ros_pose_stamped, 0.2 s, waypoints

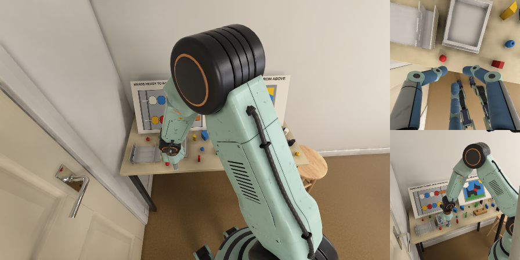R 441 70 849, 27 -7 -96, -67 -73 -13, 35, tips 0 -26 147, 22 13 146, -22 13 147. Base. Camera 42 173 1519, 58 -31 -75, -47 -88 0
pose: {position: {x: 0.4409, y: 0.0704, z: 0.8489}, orientation: {x: -0.919, y: 0.369, z: -0.137, w: 0.018}}
gripper: {position: 0.0352}
thumb: {thumb_x: 0.0000, thumb_y: -0.0258, thumb_z: 0.1469}
index: {index_x: 0.0220, index_y: 0.0129, index_z: 0.1463}
middle: {middle_x: -0.0220, middle_y: 0.0129, middle_z: 0.1466}
base: {forward: 0.0000, left: 0.0000, turn_left: 0.000}

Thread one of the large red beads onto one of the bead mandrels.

pose: {position: {x: 0.4446, y: 0.0944, z: 0.8429}, orientation: {x: -0.920, y: 0.369, z: -0.131, w: 0.017}}
gripper: {position: 0.0360}
thumb: {thumb_x: 0.0000, thumb_y: -0.0261, thumb_z: 0.1471}
index: {index_x: 0.0230, index_y: 0.0130, index_z: 0.1461}
middle: {middle_x: -0.0227, middle_y: 0.0130, middle_z: 0.1466}
base: {forward: -0.0002, left: -0.0001, turn_left: 0.000}
